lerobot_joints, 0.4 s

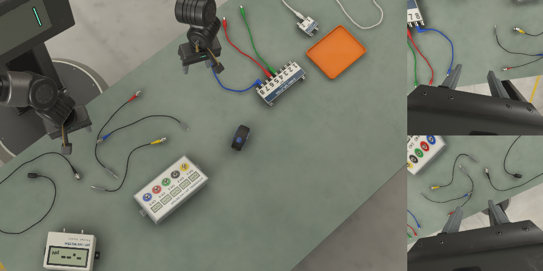R joints 139 -2 -128 111 -32 29 -142, 438 -2 210, 3 9 -100, -23 -97 -9, 59. L joints -37 131 32 118 -60 24 134, 446 395 181, 1 -6 -100, -26 -97 5, 59. Torso joints 715. Camera 1001 -91 1748, -22 23 -95, 57 82 6
{"right_j1.pos": 138.6, "right_j2.pos": -2.3, "right_j3.pos": -127.6, "right_j4.pos": 111.2, "right_j5.pos": -32.2, "right_j6.pos": 29.5, "right_j7.pos": -141.7, "right_grip.pos": 53, "left_j1.pos": -36.8, "left_j2.pos": 131.4, "left_j3.pos": 32.0, "left_j4.pos": 118.0, "left_j5.pos": -60.1, "left_j6.pos": 23.6, "left_j7.pos": 133.9, "left_grip.pos": 53, "t1.pos": 715.0}

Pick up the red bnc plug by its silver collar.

{"right_j1.pos": 138.4, "right_j2.pos": 3.0, "right_j3.pos": -123.3, "right_j4.pos": 118.9, "right_j5.pos": -31.9, "right_j6.pos": 21.6, "right_j7.pos": -123.7, "right_grip.pos": 27, "left_j1.pos": -39.2, "left_j2.pos": 129.6, "left_j3.pos": 33.1, "left_j4.pos": 126.9, "left_j5.pos": -54.6, "left_j6.pos": 18.0, "left_j7.pos": 125.6, "left_grip.pos": 31, "t1.pos": 715.0}
